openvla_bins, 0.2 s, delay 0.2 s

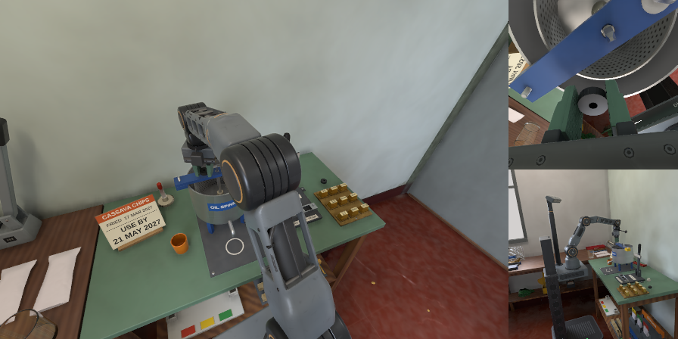R -163 4 697, 0 77 64, 100 4 -5, 29. Base. Head -27 40. Camera 749, 0 -77 -64

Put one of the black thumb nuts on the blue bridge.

103 125 128 128 101 107 0 128 128 128 128 128
